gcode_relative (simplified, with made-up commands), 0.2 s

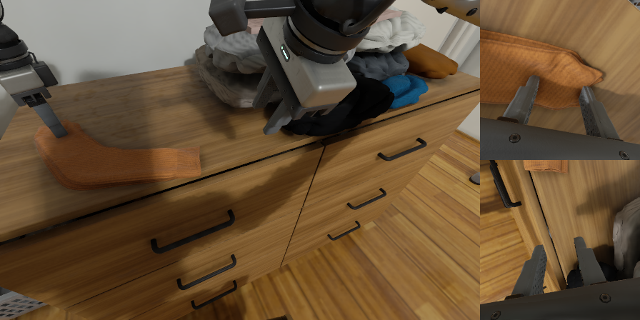R 374 -98 355, 40 18 -90, 89 17 43, 35. L 545 298 266, -1 -1 -100, 83 56 -2, 50. Base. Camera 120 -14 524, 70 -12 -70, -17 -98 0

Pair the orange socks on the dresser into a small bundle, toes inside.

T2 G91 G1 X0.0 Y0.3 Z-5.9 A0.0 B0.1 C-0.2 S49.8
